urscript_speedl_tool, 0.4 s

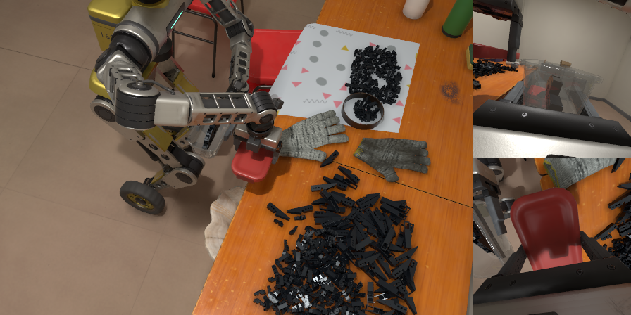R 77 1029 634, 0 100 3, 93 1 -36, 97. L -44 1064 727, -36 -21 -91, -93 1 36, 76. Camera 1909, 2 86 51, 100 -2 0

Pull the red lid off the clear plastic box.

speedl(in_tool([-0.017, 0.052, 0.209, 0.00, 0.00, 0.00]), a=5) # right
rq_move(72) # right
speedl(in_tool([0.000, 0.000, 0.000, 0.00, 0.00, 0.00]), a=5) # left
rq_move(115) # left
